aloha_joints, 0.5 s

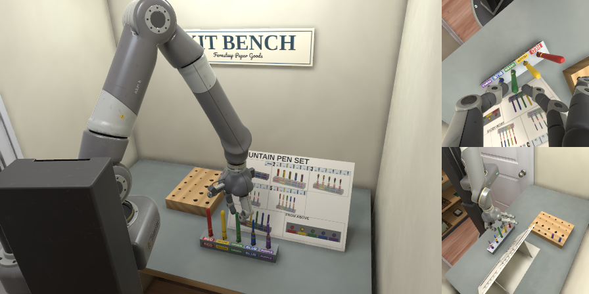R joints 35 27 -19 131 22 29 -123, 316 -302 158, 6 3 -100, 81 59 7, 26, tips 0 -26 176, 30 122 160, 0 23 178, -30 124 157. Torso joints 884. Base. Camera -603 -365 875, 89 10 -45, 8 -100 -6
[0.614, 0.471, -0.329, 2.292, 0.383, 0.512, -2.139, 0.17, 0.000, -0.026, 0.176, 0.030, 0.122, 0.160, 0.000, 0.023, 0.178, -0.030, 0.124, 0.157, 0.884, 0.000, 0.000, 0.000]

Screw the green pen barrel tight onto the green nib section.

[0.627, 0.478, -0.317, 2.286, 0.381, 0.516, -2.185, 0.10, 0.000, -0.020, 0.176, 0.030, 0.125, 0.157, 0.000, 0.018, 0.178, -0.030, 0.124, 0.157, 0.884, 0.000, 0.000, 0.000]
